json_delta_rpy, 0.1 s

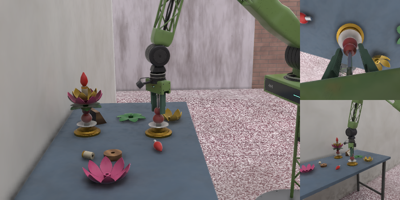R 743 -12 856, 0 1 -100, 37 -93 -1, 46. Base. Camera 1171 1495 1333, -24 -93 -26, -97 26 -2

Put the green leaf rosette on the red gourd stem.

{"arm": {"position": {"x": -0.1, "y": 0.0, "z": 8.4}}}
